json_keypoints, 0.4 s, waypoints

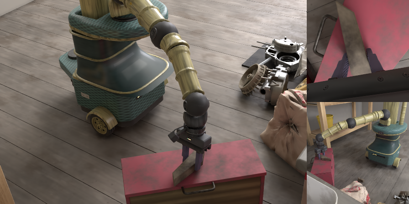R 638 -400 290, -1 -17 -99, -100 9 -1, 41. Camera 1275 -1307 1330, -53 62 -58, 79 60 -8
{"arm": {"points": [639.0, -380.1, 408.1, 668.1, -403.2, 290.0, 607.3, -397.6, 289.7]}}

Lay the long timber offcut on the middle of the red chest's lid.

{"arm": {"points": [639.0, -380.1, 408.6, 683.0, -404.6, 290.6, 592.4, -396.3, 290.1]}}
